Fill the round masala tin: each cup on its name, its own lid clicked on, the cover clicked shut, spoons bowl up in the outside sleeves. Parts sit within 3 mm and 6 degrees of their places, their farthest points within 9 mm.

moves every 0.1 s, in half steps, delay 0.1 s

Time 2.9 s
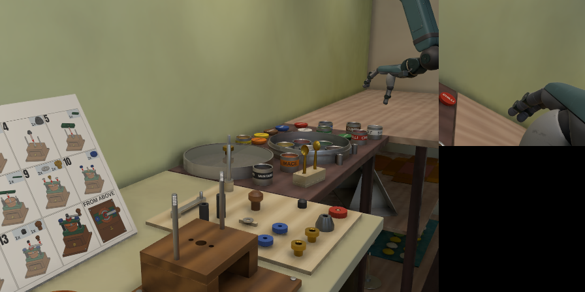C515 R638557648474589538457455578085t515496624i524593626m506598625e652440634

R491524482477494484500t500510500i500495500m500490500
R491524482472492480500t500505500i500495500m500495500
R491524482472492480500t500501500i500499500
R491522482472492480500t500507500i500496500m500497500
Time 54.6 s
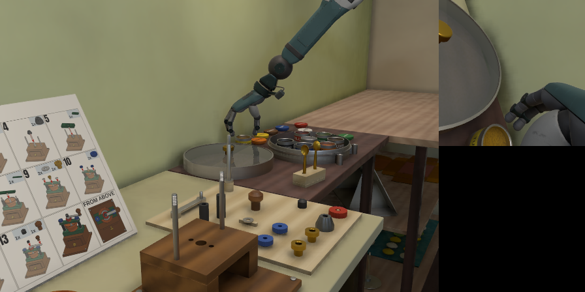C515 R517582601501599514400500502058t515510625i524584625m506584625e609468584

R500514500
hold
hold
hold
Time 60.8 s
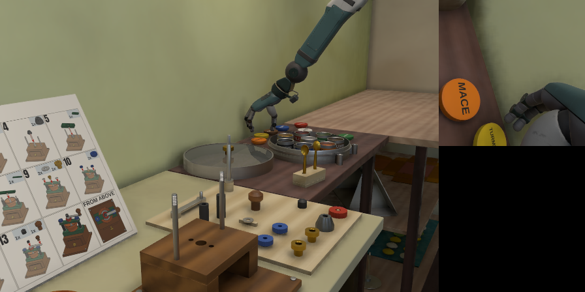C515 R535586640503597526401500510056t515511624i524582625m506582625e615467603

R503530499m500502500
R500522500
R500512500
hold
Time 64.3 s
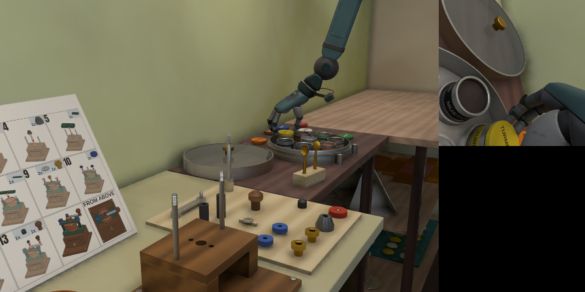C515 R551581601498597526400501491045t515517624i524577625m506576625e613447586

R501520503
R501524503500500500500
hold
R501518503
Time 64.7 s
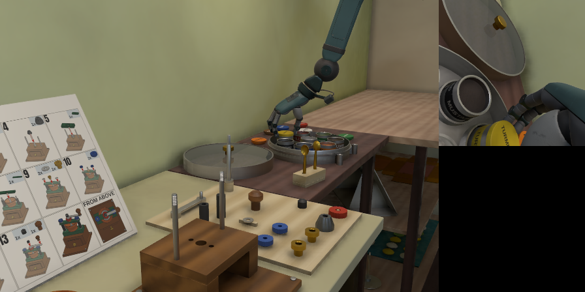C515 R551582601497597526400500491045t514516624i525576625m507576625e613449586

R502510501
R503498499
R501490498
R500486500
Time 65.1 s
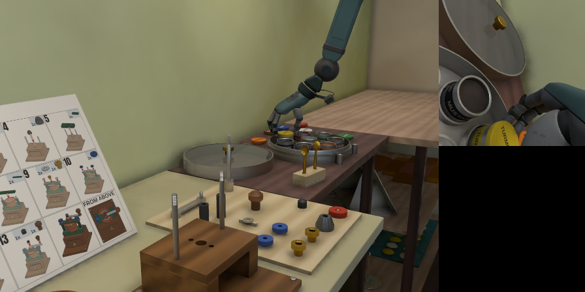C515 R551581601498597526400500491045t514516624i525576625m507576625e613448586

R500488500t504536489i497482496m499482495
Rt503531492i498485497m499485496
hold
hold
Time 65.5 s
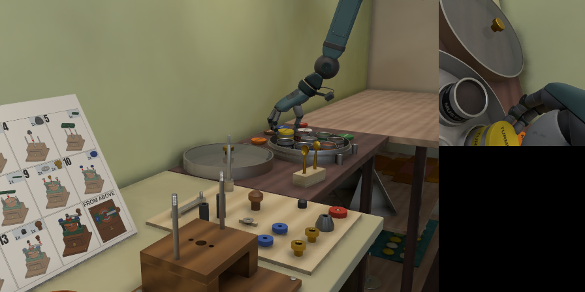C515 R551580601498597526400500491045t514516624i524576625m506576625e614446586

hold
R500506500t502516497i499492499m500492498
R500512500t500499500i499500500m500499500
R500510500t500498500i500502500m500502500
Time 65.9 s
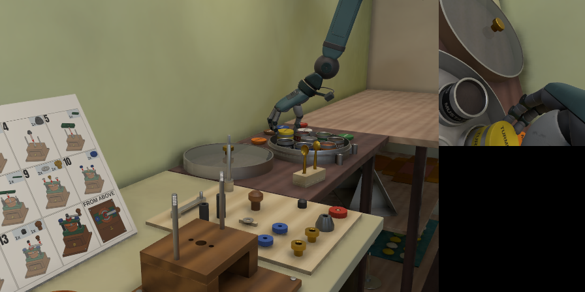C515 R551580601498597526400500491046t514516624i525576625m506576625e614447586

Rt500497500i500504500m500504500
Rt500492499i500510500m500510500
R501500503t501493500m500509500
R498490513500502500500t501496500i499504500m500504500
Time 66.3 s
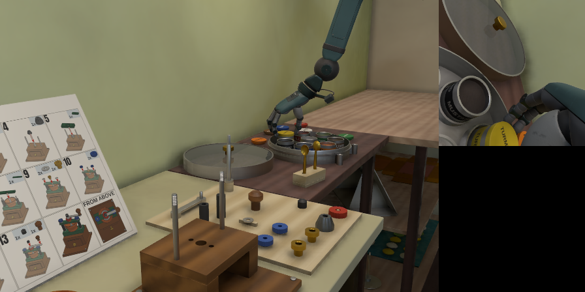C515 R551581601498597526400500491055t514511624i525581625m506581625e613448586

R498482528498508499500t501501500
R496480549493518501500
R494486566488526501500i500499500
R494492571484532501500
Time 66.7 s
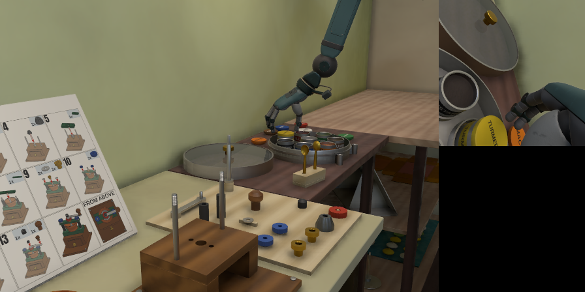C515 R550578606499597524400500497062t515508624i524585625m506585625e615446589

R496496567482534500500t500501500
R497498561483534503500
R496500558482536505500
R498502555481536506500
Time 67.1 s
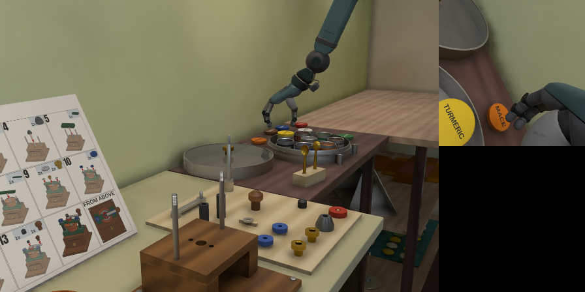C515 R549577619503599512402500520061t515509624i524585625m506585625e616447596

R499502553483536507500
R500502551483534507500
R500502551484534510500
R499504553484534510500
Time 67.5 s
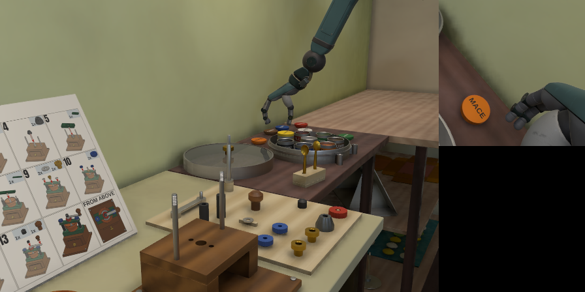C515 R548578629500600498410500544061t515509624i524584625m506585625e618450601

R500506554485534513500
R500508560485534513500
R500510564487534514500
R498518572489532513500
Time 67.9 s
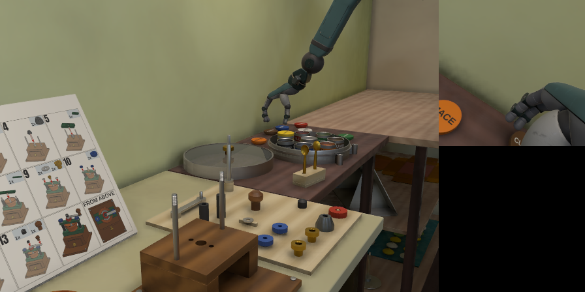C515 R547579640490599488424500565061t515509624i524584625m506585625e619454607

R496526576492528512500
R498532559495518506500
R501532538498510504500
R501520516
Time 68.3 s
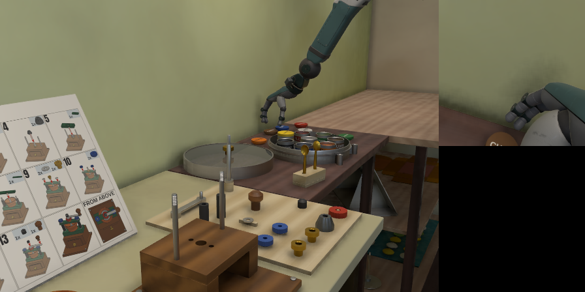C515 R546584654480597484438501578061t515509624i524584625m506585625e621463613

hold
hold
hold
hold
R502512501
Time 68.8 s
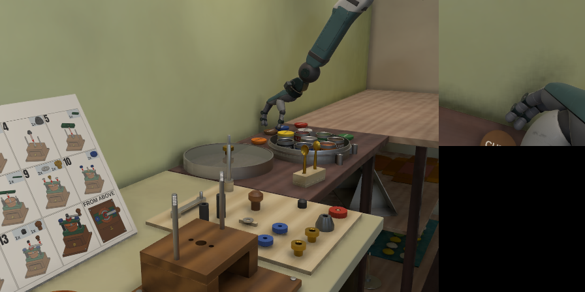C515 R546586656479597484439500579061t515509624i524584625m506585625e621466614

R502526501
R502530501
R500524500
R500512500
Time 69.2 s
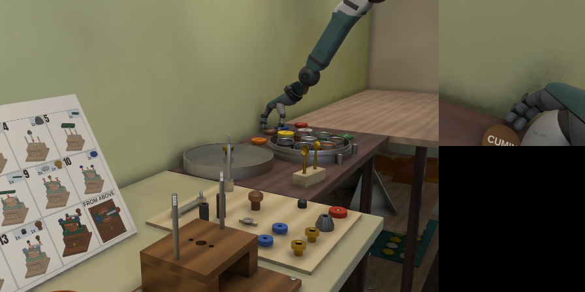C515 R546590656479597484439500579061t515509624i524584625m506585625e621470614

hold
hold
hold
R500502500t500506500i500495500m500495500
R500504500
